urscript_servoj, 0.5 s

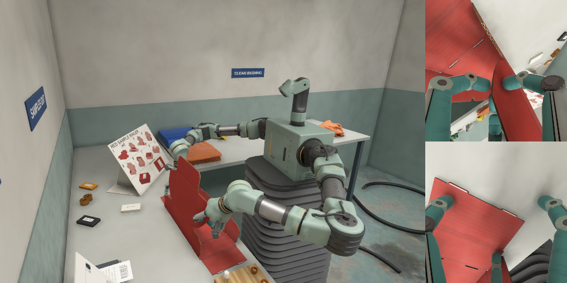R joints 78 40 -85 96 -133 107 12, 516 -213 15, 0 1 -100, -99 -17 0, 135, tips 0 -76 146, 65 38 147, -65 38 146. L joints 73 61 -73 114 -102 63 40, 499 181 121, 29 -62 -73, 96 22 20, 19, tips 0 19 132, 14 -10 131, -13 -10 131. Torso joints 295. Base. Camera 719 946 701, -29 -90 -33, -95 30 2
servoj([1.3659, 0.6968, -1.4752, 1.6730, -2.3245, 1.8723, 0.2016]) # right
rq_move(13) # right
set_thumb([0.000, -0.076, 0.146]) # right
set_index([0.065, 0.038, 0.147]) # right
set_middle([-0.065, 0.038, 0.146]) # right
servoj([1.2777, 1.0726, -1.2668, 1.9977, -1.7829, 1.1010, 0.6971]) # left
rq_move(221) # left
set_thumb([0.000, 0.019, 0.132]) # left
set_index([0.014, -0.010, 0.131]) # left
set_middle([-0.013, -0.010, 0.131]) # left
set_torso([0.295])
set_base([0.000, 0.000, 0.0000])

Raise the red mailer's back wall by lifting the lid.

servoj([1.3579, 0.6706, -1.5094, 1.6480, -2.3503, 1.8843, 0.2140]) # right
rq_move(40) # right
set_thumb([0.000, -0.069, 0.148]) # right
set_index([0.065, 0.037, 0.147]) # right
set_middle([-0.053, 0.025, 0.150]) # right
servoj([1.3079, 0.9413, -1.2408, 1.6237, -1.5175, 1.3103, 0.5430]) # left
rq_move(186) # left
set_thumb([0.000, 0.032, 0.132]) # left
set_index([0.024, -0.013, 0.132]) # left
set_middle([-0.023, -0.013, 0.132]) # left
set_base([0.000, 0.000, 0.0001])
